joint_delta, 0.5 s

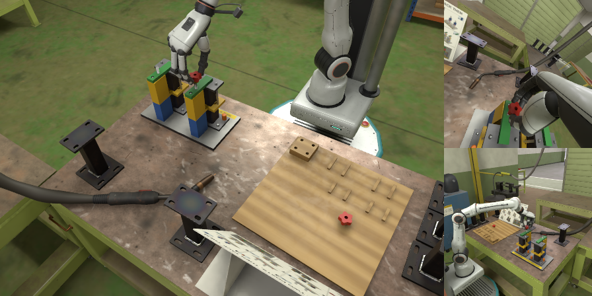R joints 38 4 83 -4 69 -42, 566 -307 272, 2 2 -100, 95 -32 1, 26, tips 21 41 176, 35 91 178, 9 86 177, -15 61 79, -31 60 72. Torso joints 172. Base. Camera 1283 312 981, -53 -39 -76, -54 84 -5

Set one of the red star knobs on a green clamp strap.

R500500507503493501485t507538487i495475491m499487495r500500500l501500500 B500500500
